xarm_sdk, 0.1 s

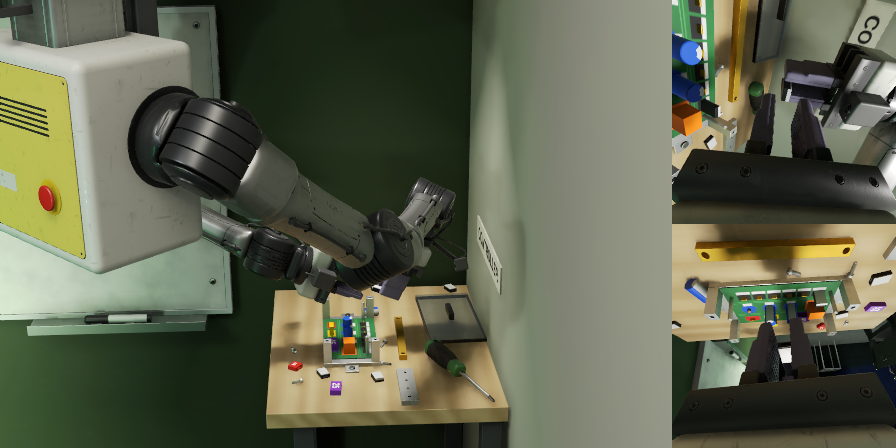R 576 -46 104, -35 24 -91, -57 -82 0, 15. L 523 -18 122, 75 -51 -42, 35 -24 91, 20. Base. Camera -758 -1237 884, 67 66 -34, 70 -72 -2
right.set_servo_cartesian([576.5, -46.3, 104.4, 179.9, 25.0, -34.7])
right.set_gripper_position(138)
left.set_servo_cartesian([522.9, -17.9, 122.1, 115.1, 0.0, 55.6])
left.set_gripper_position(182)
base.move(0.0, 0.0, 0.0)

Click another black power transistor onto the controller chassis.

right.set_servo_cartesian([576.6, -46.6, 104.6, 179.9, 25.0, -34.7])
right.set_gripper_position(85)
left.set_servo_cartesian([534.0, -25.4, 117.2, 115.2, 0.5, 55.6])
base.move(0.1, 0.0, 0.0)
